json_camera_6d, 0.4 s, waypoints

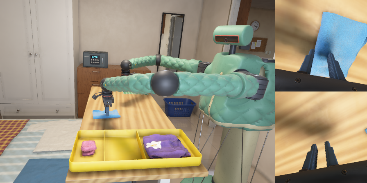R -104 -9 1541, -6 96 27, -11 27 -96, 19. L -209 145 1277, -7 92 39, -28 -40 88, 32. Base. Camera 546, 7 -96 -28
{"right": {"position": [-0.104, -0.009, 1.541], "rotation": [0.992, 0.090, -0.087, -0.109, 0.267, -0.958], "gripper": 0.019}, "left": {"position": [-0.209, 0.145, 1.277], "rotation": [-0.958, 0.050, -0.282, -0.279, -0.395, 0.875], "gripper": 0.032}, "base": [0.000, 0.000, 0.000]}

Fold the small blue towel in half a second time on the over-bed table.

{"right": {"position": [-0.105, -0.010, 1.541], "rotation": [0.992, 0.090, -0.087, -0.108, 0.268, -0.957], "gripper": 0.019}, "left": {"position": [-0.209, 0.151, 1.274], "rotation": [-0.958, 0.050, -0.282, -0.278, -0.395, 0.876], "gripper": 0.032}, "base": [0.000, 0.000, 0.000]}
